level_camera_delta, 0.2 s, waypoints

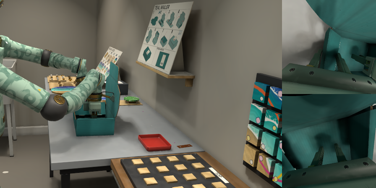R -178 454 1256, 1 100 0, 26 0 -97, 35. L -214 413 1403, 32 94 -11, 21 -18 -96, 45. Base. Camera 468, 1 23 97, 100 -7 0

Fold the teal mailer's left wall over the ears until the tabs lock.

R499508500500500501499 L507515504521494486492 B500500500
